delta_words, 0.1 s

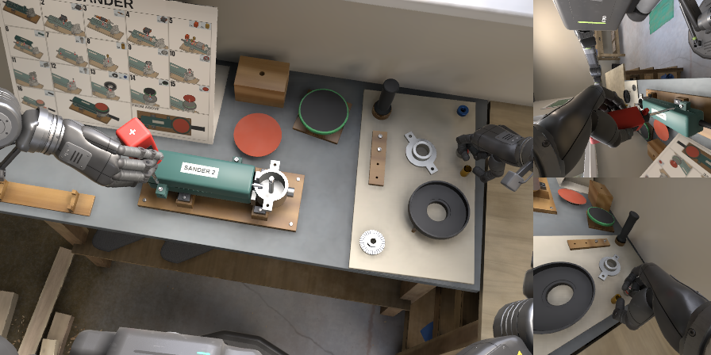R 409 1099 451, -14 99 -9, -53 0 85, 8, tips 18 31 106, 18 63 108, 7 44 74, -10 40 66, -21 39 60. L -207 885 381, 53 70 48, -66 -2 75, 36, tips 15 -21 124, 22 -71 125, 4 -72 125, -12 -72 122, -27 -88 110. Base. Camera 1143, 0 93 36, 100 0 0

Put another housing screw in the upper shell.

R right 0 open 1t500500500i500499500m500500500r500500500l501500500 L down 6 tipaway 0 close 15t502459484i499524492m500514494r500505499l500500500 B500500500
